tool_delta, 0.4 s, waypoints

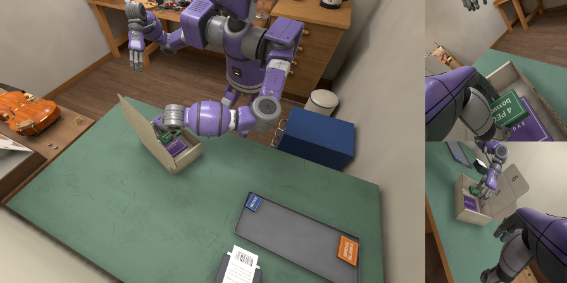R -341 525 848, -18 97 -17, 18 -14 -97, 64, tips 15 7 124, 21 87 125, 4 86 126, -12 87 122. L -186 647 529, -3 100 2, 70 4 -71, 47, tips 15 -10 124, 21 -71 126, 4 -71 125, -12 -71 122. Base. Camera 747, 0 80 60, 100 0 0

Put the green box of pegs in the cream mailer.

R500500500501500499499t500501500i500499500r500500500 L500503561500500500486t500483498i500507498m500503499r500503500 B500500500
